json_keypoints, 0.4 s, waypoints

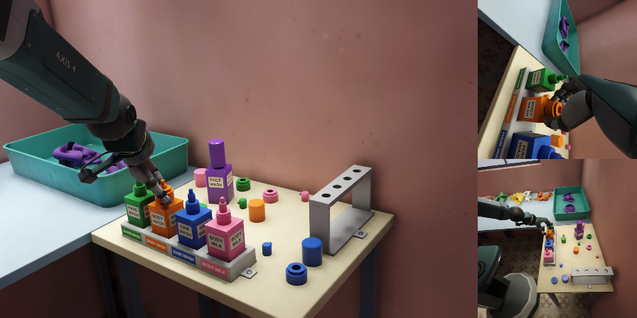R 506 232 913, 36 -23 -90, 53 85 0, 33, tips 15 23 124, 24 70 126, 7 71 126. Base. Camera 7 -395 1269, 71 61 -35, 63 -78 -7
{"arm": {"points": [462.9, 259.2, 1022.0, 492.3, 209.7, 913.5, 520.2, 254.3, 913.5], "thumb": [15.1, 22.6, 124.4], "index": [24.2, 70.1, 125.6], "middle": [6.5, 70.5, 125.8]}, "base": [0.0, 0.0, 0.000]}

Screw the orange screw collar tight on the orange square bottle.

{"arm": {"points": [483.6, 253.0, 1029.7, 495.1, 218.7, 913.9, 519.8, 244.9, 914.2], "thumb": [16.0, 31.0, 122.5], "index": [23.3, 66.7, 124.6], "middle": [6.5, 66.0, 123.8]}, "base": [0.1, 0.0, 0.000]}
